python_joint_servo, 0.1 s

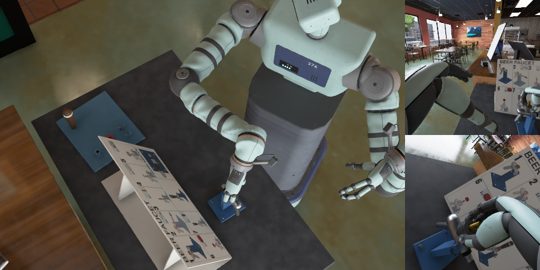R joints 94 31 -63 89 88 -109 109, 574 13 144, 0 0 -100, 100 0 0, 22, tips 13 22 104, 20 57 105, 5 57 105. L joints 52 37 34 127 118 -137 107, 457 268 331, 29 -73 -62, -95 -16 -26, 81, tips 13 10 103, 18 -89 104, 3 -89 105. Torso joints 213. Base. Camera 1080 175 1522, -41 -22 -89, -50 86 2
right.servo_j([1.639, 0.540, -1.102, 1.551, 1.528, -1.897, 1.896])
right.gripper.move(0.022)
right.move_thumb(0.013, 0.022, 0.104)
right.move_index(0.020, 0.057, 0.105)
right.move_middle(0.005, 0.057, 0.105)
left.servo_j([0.904, 0.648, 0.591, 2.224, 2.064, -2.386, 1.874])
left.gripper.move(0.081)
left.move_thumb(0.013, 0.010, 0.103)
left.move_index(0.018, -0.089, 0.104)
left.move_middle(0.003, -0.089, 0.105)
torso.move(0.213)
base.move(0.000, 0.000, 0.000)

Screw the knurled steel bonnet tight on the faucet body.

right.servo_j([1.742, 0.466, -1.212, 1.445, 1.686, -2.112, 2.360])
right.gripper.move(0.007)
right.move_thumb(0.013, 0.027, 0.103)
right.move_index(0.020, 0.056, 0.105)
right.move_middle(0.005, 0.055, 0.104)
left.servo_j([0.905, 0.647, 0.588, 2.224, 2.062, -2.386, 1.875])
